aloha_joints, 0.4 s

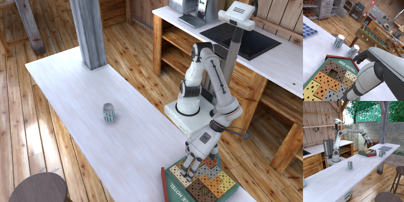R joints -63 12 83 -56 78 47, 434 505 180, 0 3 -100, 100 6 1, 136, tips 21 -14 176, 33 145 178, 9 146 178, -14 57 94, -30 55 85. Torso joints 514. Base. Camera 948 882 1133, -40 -61 -69, -84 55 1
[-1.094, 0.212, 1.457, -0.975, 1.359, 0.816, 1.00, 0.021, -0.014, 0.176, 0.033, 0.145, 0.178, 0.009, 0.146, 0.178, -0.014, 0.057, 0.094, -0.030, 0.055, 0.085, 0.514, 0.000, 0.000, 0.000]

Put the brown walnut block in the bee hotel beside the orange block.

[-1.097, 0.180, 1.487, -0.976, 1.375, 0.804, 1.00, 0.021, -0.016, 0.176, 0.034, 0.148, 0.177, 0.009, 0.149, 0.178, -0.014, 0.057, 0.094, -0.029, 0.055, 0.084, 0.514, 0.000, 0.000, 0.000]
